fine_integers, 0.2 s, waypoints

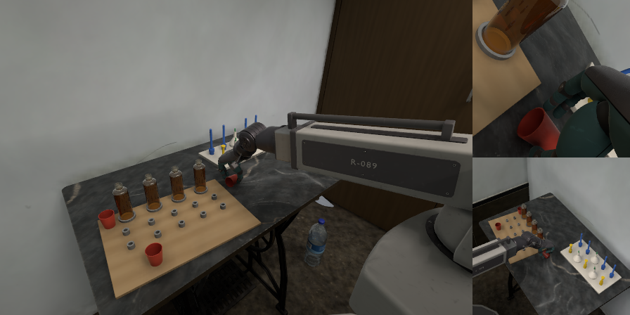R 639 175 26, 7 -21 -98, 92 40 -2, 45, tips 15 17 122, 24 78 123, 6 77 123, -8 32 78, -18 32 70. Base. Camera -5 488 499, 78 -40 -48, -45 -89 1
63865,17535,2630,16157,24777,-2023,4506,1486,1740,12195,2389,7764,12305,649,7728,12259,-842,3164,7826,-1791,3242,7027,0,0,0

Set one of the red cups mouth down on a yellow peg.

63865,17452,2667,16904,25948,-678,4519,1473,1736,12190,2386,7771,12304,650,7734,12255,-843,3118,7724,-1832,3189,7019,-10,1,0
